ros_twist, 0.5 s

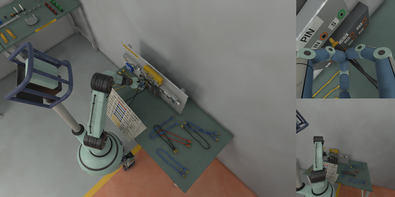R 536 162 958, 63 -28 -72, -77 -22 -60, 2, tips 0 -9 130, 10 2 134, -8 1 134. Base. Camera 63 -427 2278, 28 32 -90, 72 -69 -2

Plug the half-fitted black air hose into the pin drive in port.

twist: {linear: {x: 0.002, y: 0.004, z: 0.003}, angular: {x: -0.01, y: -0.01, z: 0.03}}
gripper: {position: 0.000}
thumb: {thumb_x: 0.000, thumb_y: 0.000, thumb_z: 0.000}
index: {index_x: 0.000, index_y: 0.000, index_z: 0.000}
middle: {middle_x: 0.000, middle_y: 0.000, middle_z: 0.000}
cmd_vel: {linear: {x: 0.000, y: 0.000}, angular: {z: 0.000}}
